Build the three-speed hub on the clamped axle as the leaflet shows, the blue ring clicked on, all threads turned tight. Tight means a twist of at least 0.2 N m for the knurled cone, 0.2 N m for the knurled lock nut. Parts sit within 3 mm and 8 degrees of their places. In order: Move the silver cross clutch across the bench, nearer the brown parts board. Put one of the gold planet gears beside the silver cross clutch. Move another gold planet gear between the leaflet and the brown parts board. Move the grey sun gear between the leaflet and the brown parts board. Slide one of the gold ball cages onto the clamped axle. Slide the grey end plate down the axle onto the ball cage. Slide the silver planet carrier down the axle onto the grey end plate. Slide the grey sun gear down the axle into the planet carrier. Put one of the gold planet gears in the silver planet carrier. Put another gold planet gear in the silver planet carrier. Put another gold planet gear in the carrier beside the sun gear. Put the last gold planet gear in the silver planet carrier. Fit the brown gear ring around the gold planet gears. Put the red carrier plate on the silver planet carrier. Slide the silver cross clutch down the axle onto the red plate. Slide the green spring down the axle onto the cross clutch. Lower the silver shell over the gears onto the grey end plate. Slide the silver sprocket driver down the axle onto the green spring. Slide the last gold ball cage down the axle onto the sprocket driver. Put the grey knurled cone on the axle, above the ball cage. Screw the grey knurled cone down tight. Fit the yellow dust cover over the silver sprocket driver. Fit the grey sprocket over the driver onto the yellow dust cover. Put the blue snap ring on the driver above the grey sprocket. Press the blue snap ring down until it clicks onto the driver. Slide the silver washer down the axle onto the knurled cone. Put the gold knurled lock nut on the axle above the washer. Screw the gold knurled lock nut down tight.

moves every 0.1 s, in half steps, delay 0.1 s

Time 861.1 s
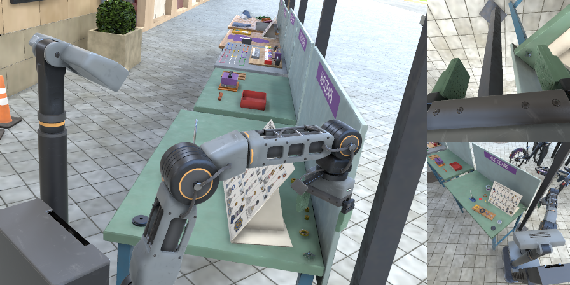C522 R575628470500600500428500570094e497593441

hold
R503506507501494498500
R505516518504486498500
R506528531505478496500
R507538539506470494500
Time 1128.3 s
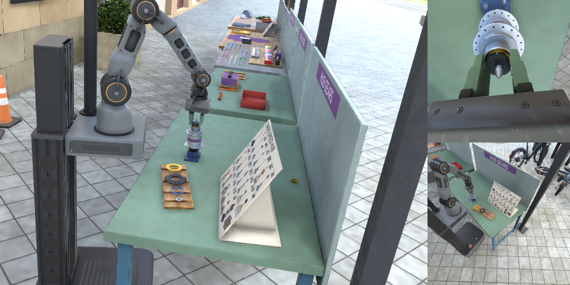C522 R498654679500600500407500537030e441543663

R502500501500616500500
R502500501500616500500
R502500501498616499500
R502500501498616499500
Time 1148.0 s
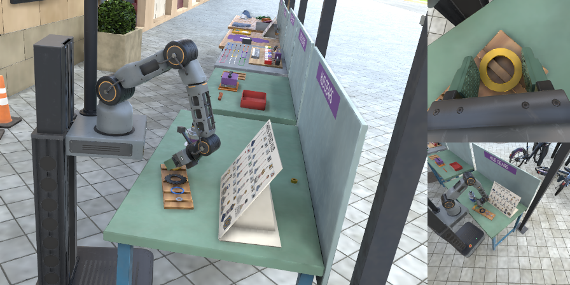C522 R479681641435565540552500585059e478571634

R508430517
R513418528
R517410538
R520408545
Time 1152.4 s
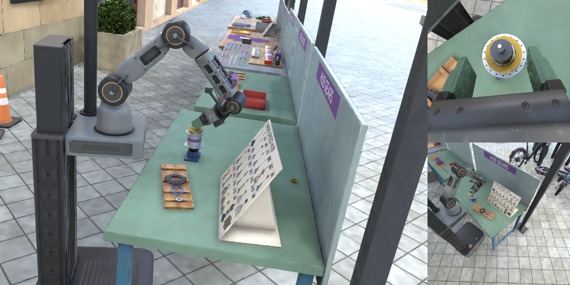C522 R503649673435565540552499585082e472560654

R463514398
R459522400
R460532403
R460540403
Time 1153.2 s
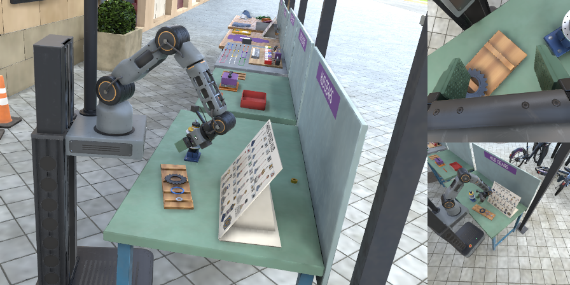C522 R488662632435564541552499585092e471565632

R471562429
R476558443
R484550463
R492538480
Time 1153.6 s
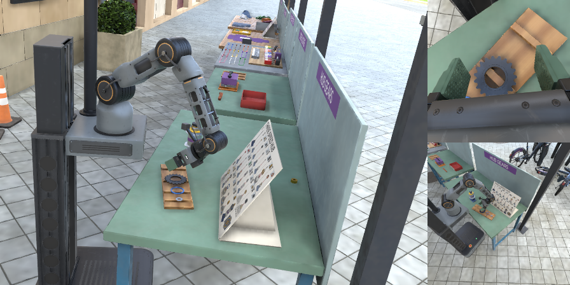C522 R483675618435564541552499585092e474574622

R497520493
hold
hold
R501514498499500502500
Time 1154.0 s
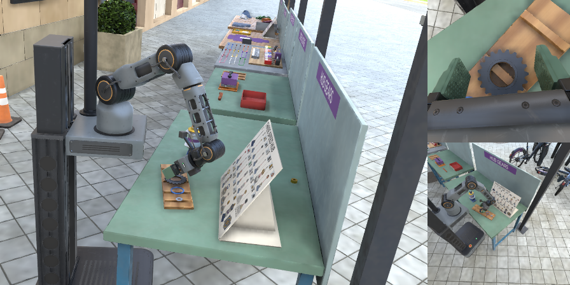C522 R482678616435565540552499585092e474575621

R502526497
R501530498
R500524500
R500514500
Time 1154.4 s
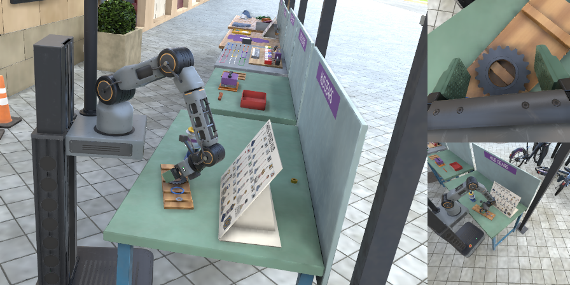C522 R482683616435564540552500585092e476580620

hold
hold
R499500502498500499494
hold
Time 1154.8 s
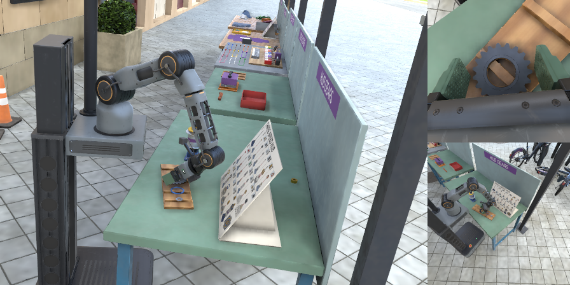C522 R482684616435564540552500585092e477580620

R500500500500500500494
hold
hold
R500500500500500500494
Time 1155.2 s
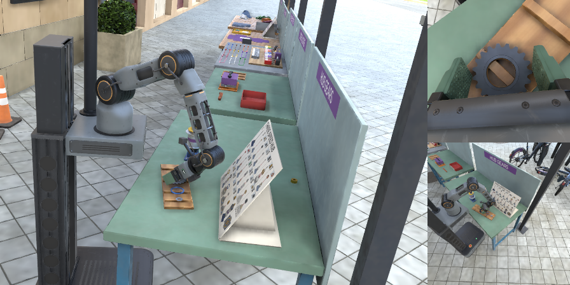C522 R482684616435565540552500585086e477580620

hold
R500500500500500500494
hold
R500500500500500500494
hold
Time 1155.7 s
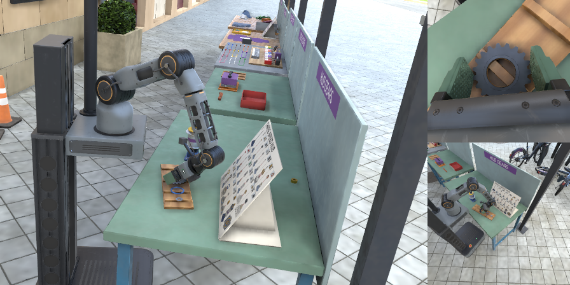C522 R482684616435565540552500585076e477580620

R500500500500500500494
hold
R500500500500500500494
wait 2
R501484506
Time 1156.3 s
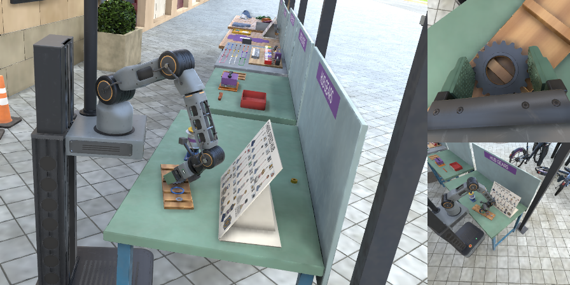C522 R482684616435565540552500585075e477580620

R502464511
R505446525
R509436540
R514428558500498500500
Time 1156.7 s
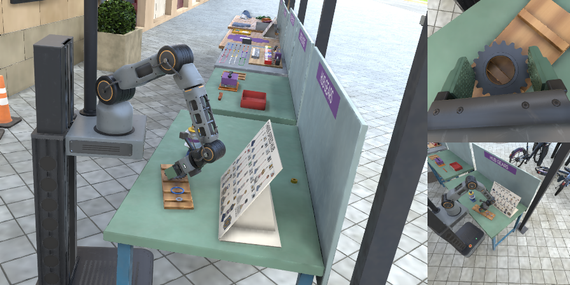C522 R483676620435565540552500585075e474572625

R518426570500496500500
R518430580502496501500
R519434583
R519436583502498501500
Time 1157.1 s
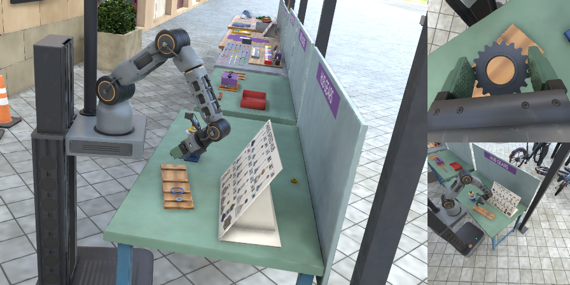C522 R486662635434565538550500587075e470561637

R519438586500496500500
R521440587500496500500
R522442589502496501500
R522444589
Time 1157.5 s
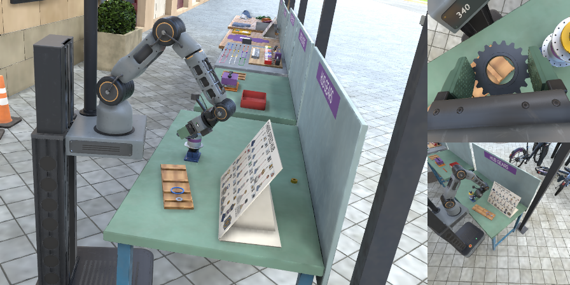C522 R490649653433565536547501588075e465555648

R522450589502498501500
R524462593500498500500
R522480592500498500500
R517514572
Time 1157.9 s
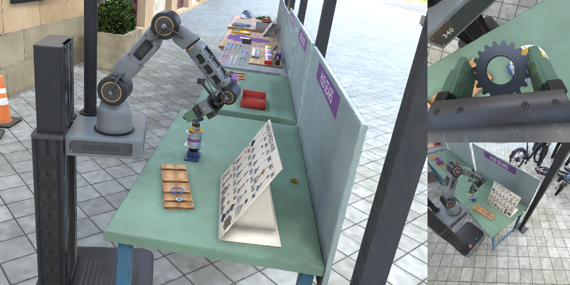C522 R494639672432565534545501589075e463553657

R511542544502500501500
R508548520
R504538505
R500520500
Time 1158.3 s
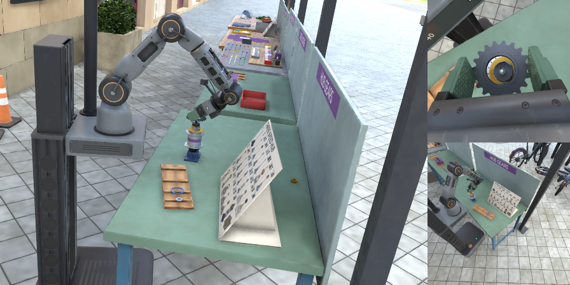C522 R496647680431564534545500589075e469557660

hold
hold
hold
R501514498500498500500
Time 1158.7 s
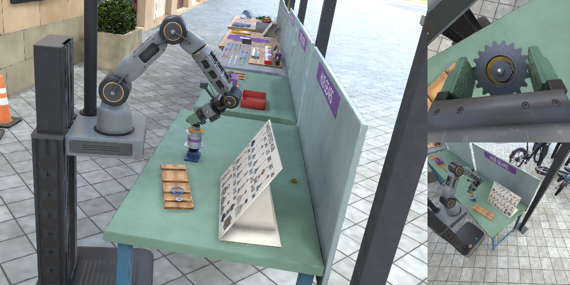C522 R496648680432564534545500589075e469557660

R504528498
R503528499
R500520500501500498500
R500514500
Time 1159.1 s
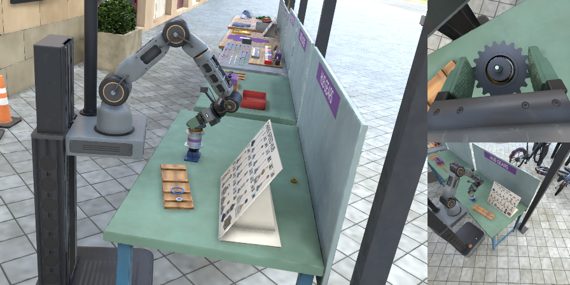C522 R496653680431564534544500590075e472560660

R500514500
R500514500
R500512500
hold
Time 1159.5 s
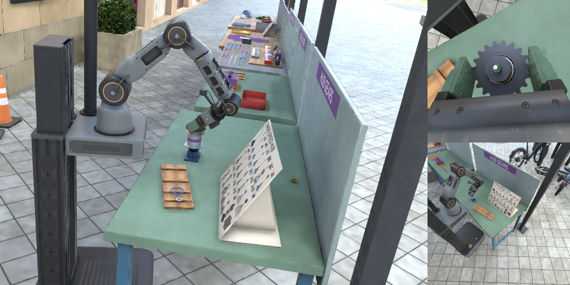C522 R496656680432565534544500590075e473561660

R501502498
hold
hold
R500500500500500500513
hold
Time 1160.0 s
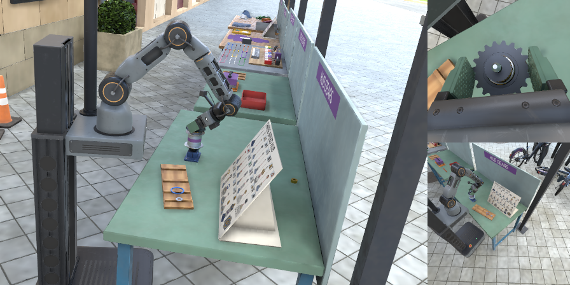C522 R497656680432564534544500590075e473562660

hold
hold
R503498499
R512488493
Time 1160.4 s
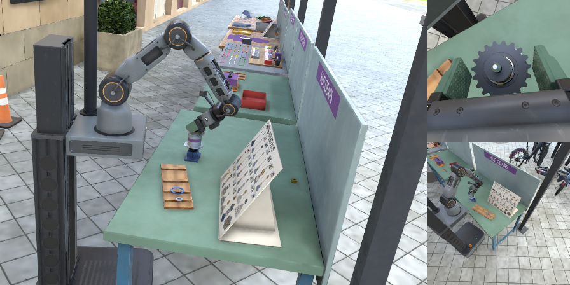C522 R497656680432565534544500590088e473562660

R523474487500500500494
R532464471
R531466454498500499494
R512490429497498498500
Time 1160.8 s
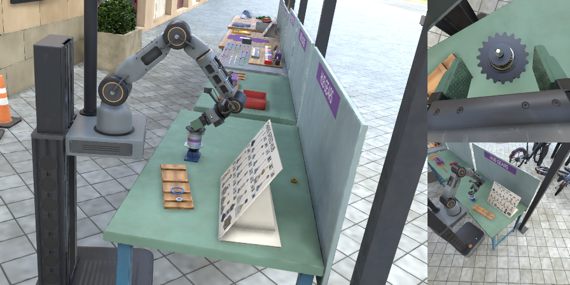C522 R502650674432565534544500590082e473561657

R492514408498496496494
R479530396497494491500
R475536394493490486494
R474538396491488482500
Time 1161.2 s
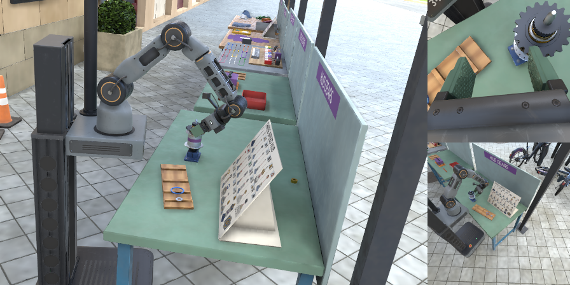C522 R500655654435570529541499591069e472561649

R475538398490484476494
R476538399489482473500
R477536405489480471493
R480536412490480469500
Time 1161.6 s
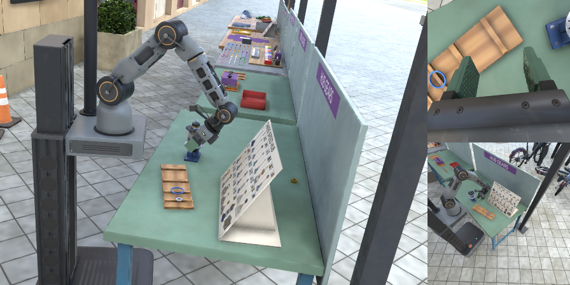C522 R495663633446582517530499596056e468558641

R483534418491480467500
R486532425491480467500
R486530428491480467500
R488530429494478467500
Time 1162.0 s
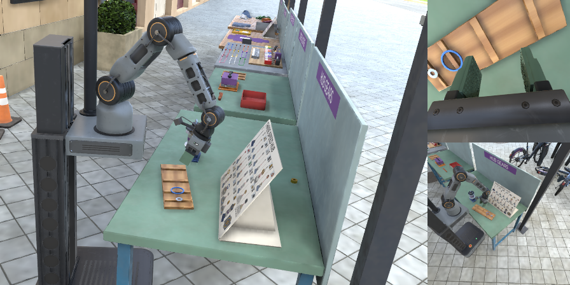C522 R492669617465593506516500599056e462556636

R487530431495480468500
R487532433496480466500
R489532434498480467500
R490532440499482470500
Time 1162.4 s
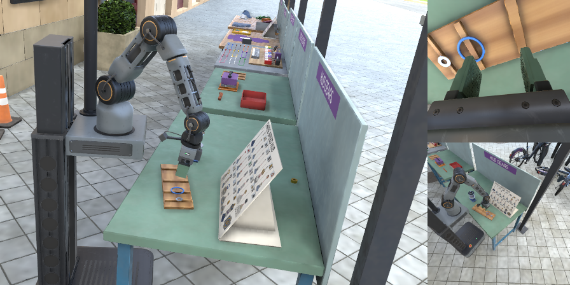C522 R489676602488599501501499600056e457556629

R490530450500486476500
R492528466498492484500
R496524478498496492500
R498514489
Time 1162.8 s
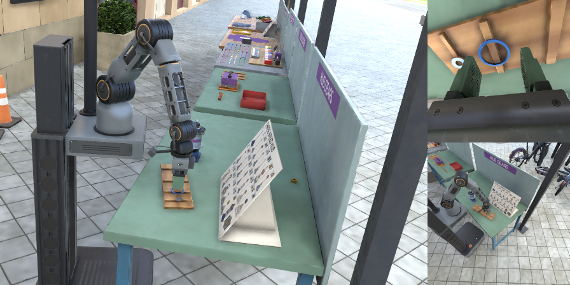C522 R488682594500600500494500600056e456558622

R501504496
R500500500
hold
R500502500
R501510498
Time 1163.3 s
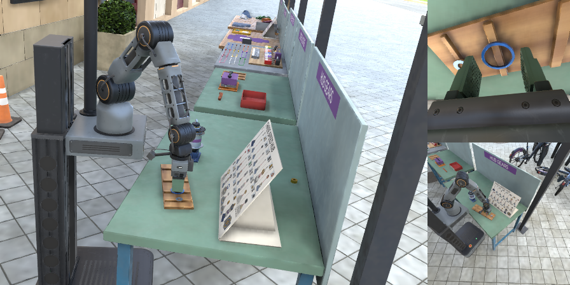C522 R488683594500600500494500600056e457559622

R503518499
R503520499
R500516500
R500510500
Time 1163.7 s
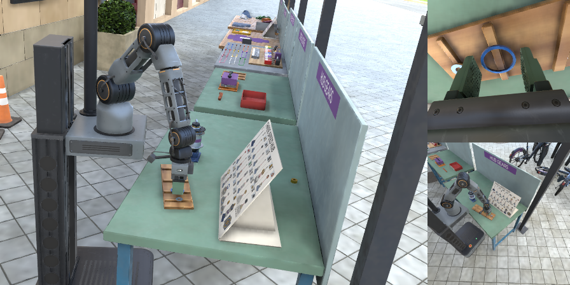C522 R488686593500600500494500600056e459561620

hold
hold
R500498500502500501460
R500498500502500501460
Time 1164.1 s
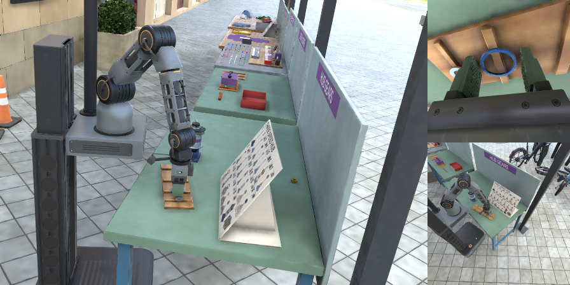C522 R488687593500600500494500600056e459562620

R500500500500500500460
hold
hold
R500500500500500500460
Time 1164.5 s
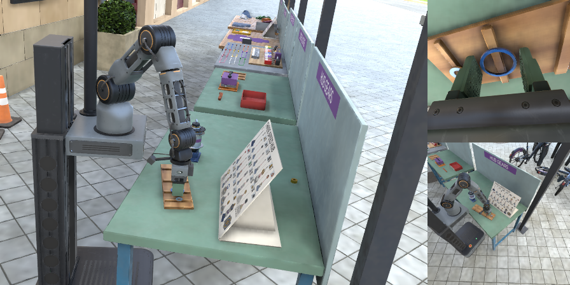C522 R488687593500600500494500600047e459562620

R500500500500500500490
R500500500500500500490
R500500500500500500490
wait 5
R499482504
R500462510
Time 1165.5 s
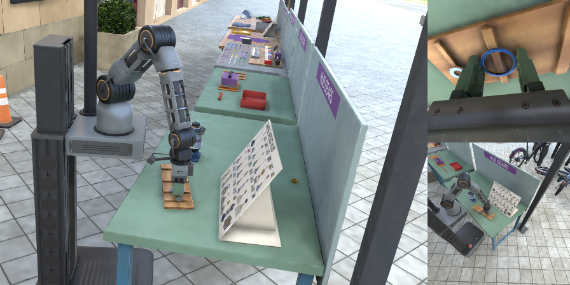C522 R488686594500600500494500600046e458561621

R504444527
R506436545
R508432566
R510432582
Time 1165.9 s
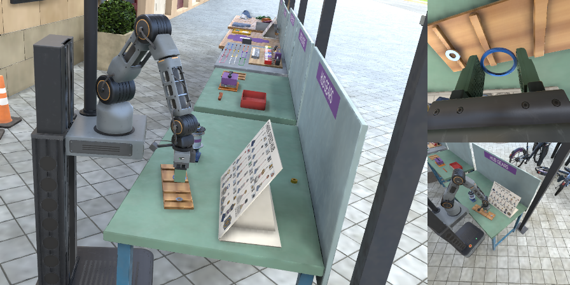C522 R489673602500600500494500600046e452552631

R512436590
R512442593
R513446596
R513450598
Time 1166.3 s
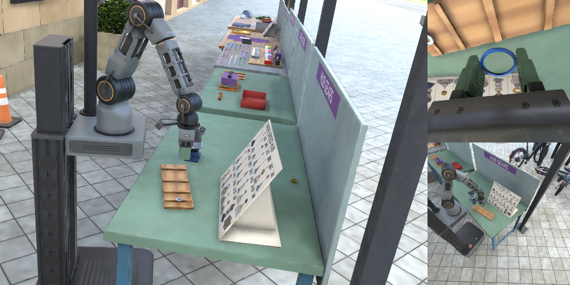C522 R492660622500600500494500600046e443544645

R514452601
R514456601
R514460604
R514464604
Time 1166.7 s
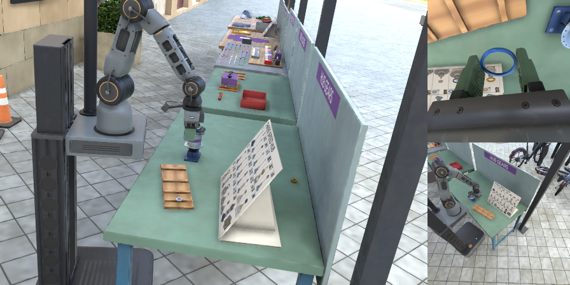C522 R494651643500600500494500600046e435541654

R515468607
R515472607
R516478608
R516488605
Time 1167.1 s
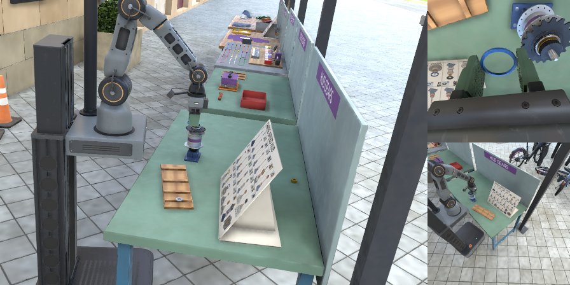C522 R497645665500600500494500600046e432540658

R513506588
R510524567
R507534536500500500500
R505534513
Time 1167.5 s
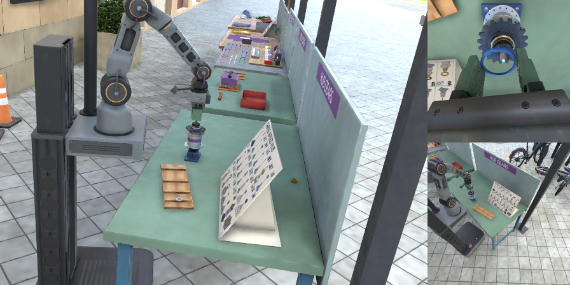C522 R498648679500600500494500600046e437542662

R502522501
hold
hold
hold
R500512500
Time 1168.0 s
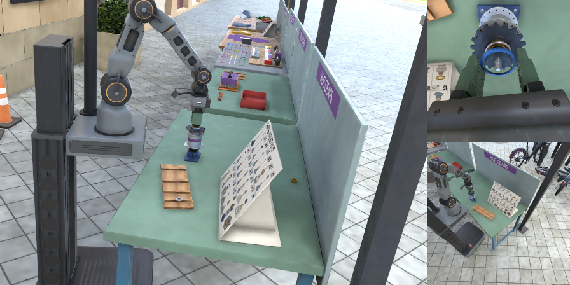C522 R499651679500600500494500600046e439542663

R500526500
R500528500
R501520498
R500514500
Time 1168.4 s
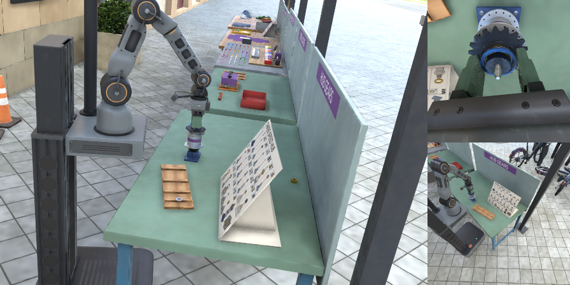C522 R499655679500600500494500600046e443543664

R500514500
R500514500
R500516500
R500520500
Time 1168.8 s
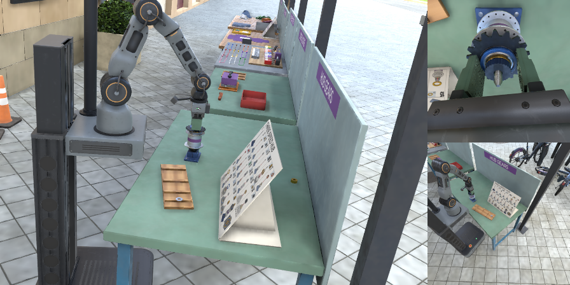C522 R499657679501600500494500600046e444544664

R500526500
hold
hold
R498516499
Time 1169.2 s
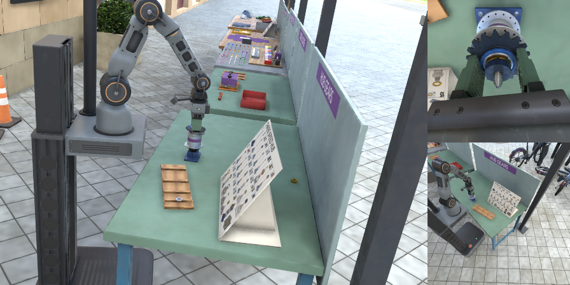C522 R499658679501600500494500600046e445544664

R498508499
R498502499
R498498499
R500496500
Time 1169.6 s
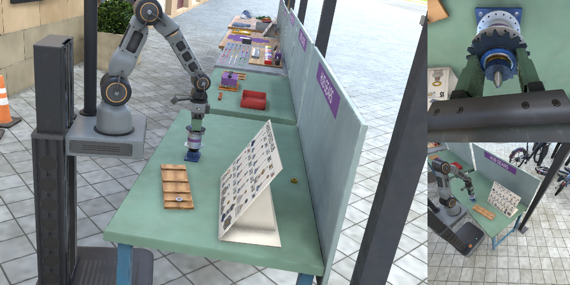C522 R499657679500600500494500600046e444544664

R500496500
hold
hold
R500496500
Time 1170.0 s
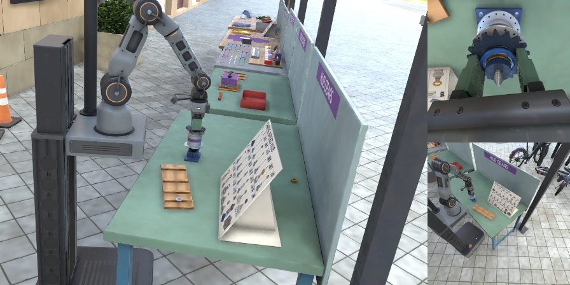C522 R499657679500600500494500600046e444544664

R500492500
R500490500
R500492500
R500500500
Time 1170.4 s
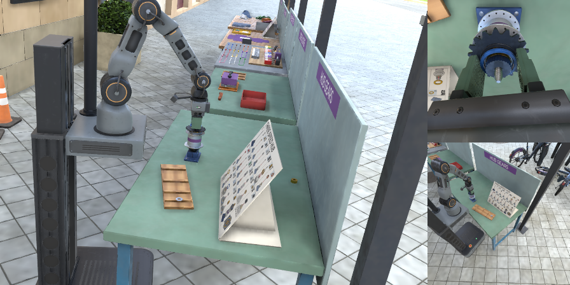C522 R499655679500600500494500600046e443543664

R500508500
R500512500
R500510500500500500510
R500506500500500500508
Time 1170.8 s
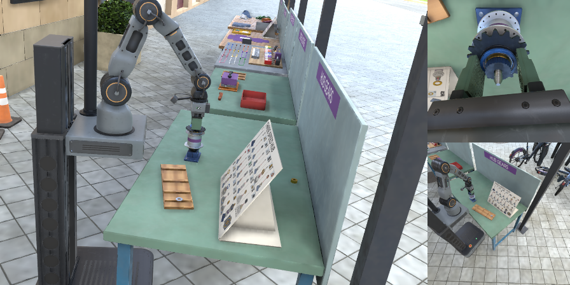C522 R499657679500600500494500600046e444544664

hold
hold
hold
hold
